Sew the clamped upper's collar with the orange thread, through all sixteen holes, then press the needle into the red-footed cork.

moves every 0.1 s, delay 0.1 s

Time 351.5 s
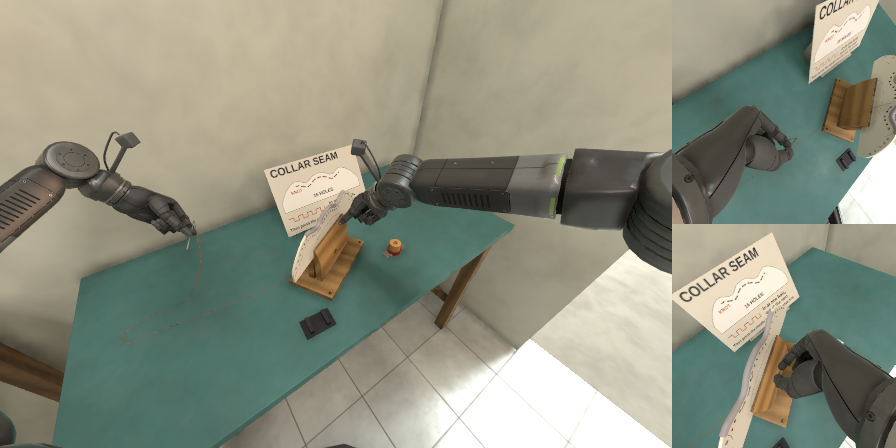C540 R505593370434575505541531586001t515535624i516558626m506544574r490540566l479539560e580528291 L417588356571560463508442419000t515461624i517447626m507456570r491460562l479461556e373560276 E514535

L547506522499495480500
L545505520498495480500
L542505519498494481500
L539504517497494481500
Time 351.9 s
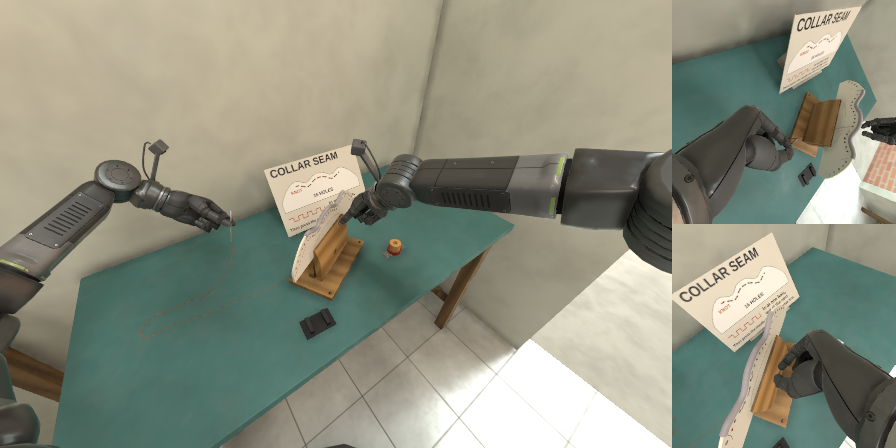C540 R505593370434575505541531586001t515535624i516558626m506544574r490540566l479539560e580528291 L435590366587537468497439421000t515461624i517447626m507456570r491460562l479461556e378570284 E514535

L537503516497494480500e514521511
L536503515498494480500
L534503514498494480500t501498499i500503499
L533503512498494480500
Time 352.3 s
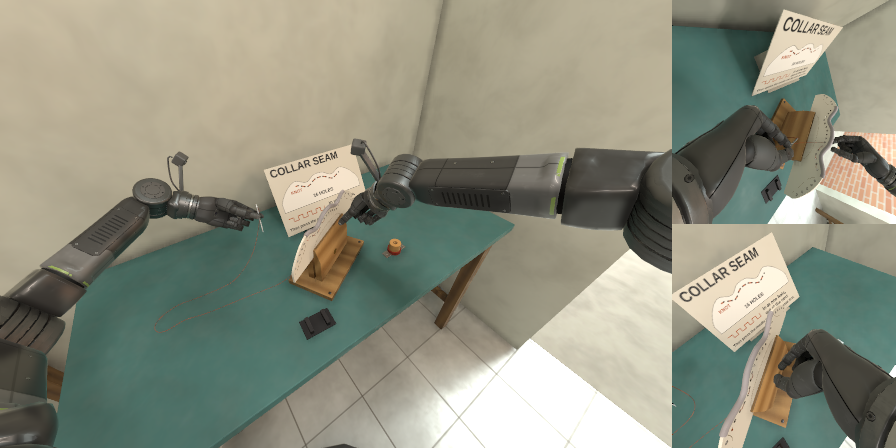C540 R505593370434575505541531586001t515535624i516558626m506544574r490540566l479539560e580528291 L450591373596511474486439422000t515461624i517447626m507456570r491460562l479461556e384578288 E514535

L532502511497494480500
L530502510497494481500
L529502509497494481500
L527502508498493481500
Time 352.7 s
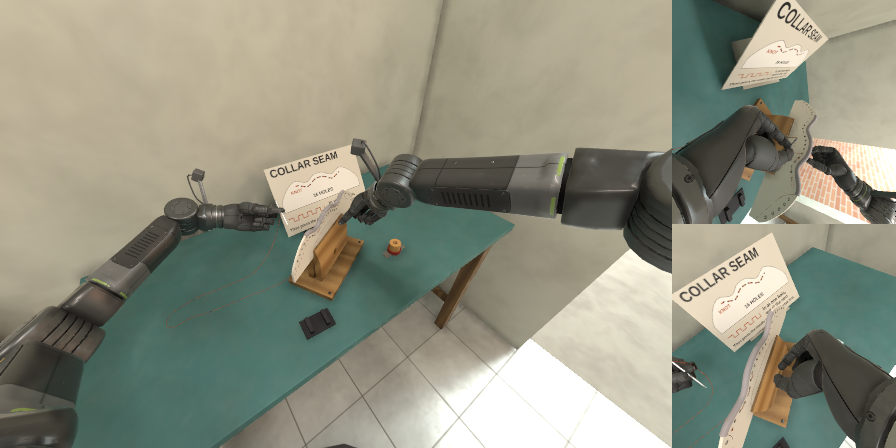C540 R505593370434575505541531586001t515535624i516558626m506544574r490540566l479539560e580528291 L462591378597483482475441423000t515461624i516448626m507456570r491460562l479461556e391589290 E514535

L526502506498493480500
L525501505497493480500
L523501504497493481500
L520500502497494483500
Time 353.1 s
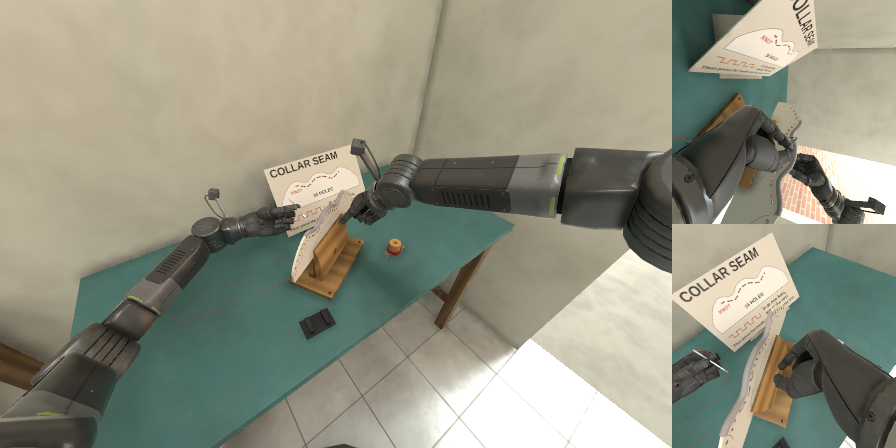C540 R505593370434575505541531586001t515535624i516558626m506544574r490540566l479539560e580528291 L472591382590457492467446423000t515461624i516448626m507456570r491460562l479461556e400601290 E514535

L517500501497494485500
L513499500498495488500
L509499499499496491500
L504499499
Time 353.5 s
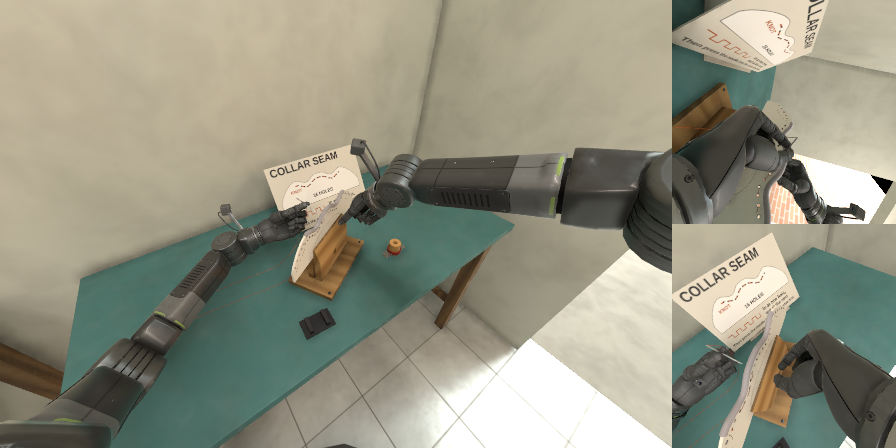C540 R504593370434575505541531586001t515535624i516558626m506544574r490540566l479539560e579528291 L477591383581441500463450422000t515461624i516448626m507456570r491460562l479461556e409610287 E514535

L502499499
L500498499500500500500
hold
hold
L501499499
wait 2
L504499497499499499500
